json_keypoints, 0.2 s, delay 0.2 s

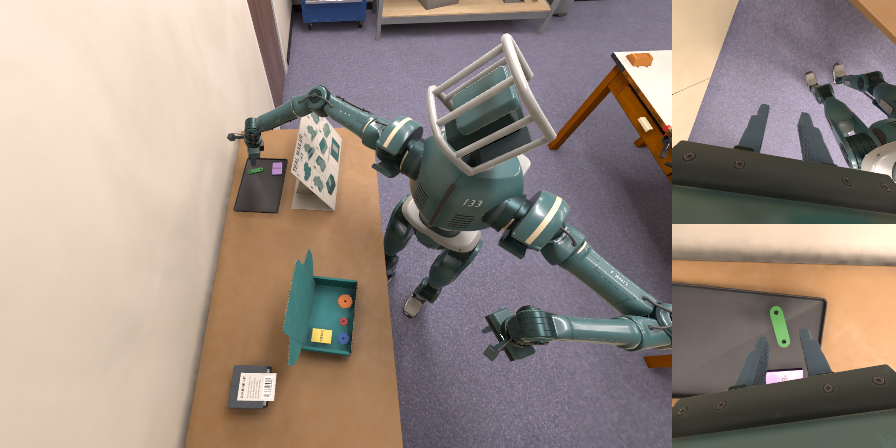R 225 -810 95, 13 -27 -96, -59 -80 14, 37. L 302 309 256, 0 0 -100, -50 -87 0, 36. Base. Camera 638 69 1135, -34 -32 -88, -64 76 -3
{"right": {"points": [209.4, -777.9, 209.7, 241.5, -786.9, 90.9, 207.9, -832.5, 99.1]}, "left": {"points": [301.6, 309.0, 375.7, 288.0, 284.4, 255.6, 316.1, 333.2, 255.7]}, "base": [0.0, 0.0, 0.000]}

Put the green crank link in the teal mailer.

{"right": {"points": [209.5, -777.5, 155.4, 241.6, -787.0, 36.6, 206.9, -831.9, 44.7]}, "left": {"points": [302.0, 308.8, 375.8, 288.3, 284.2, 255.7, 316.4, 333.0, 255.8]}, "base": [0.1, 0.1, 0.000]}
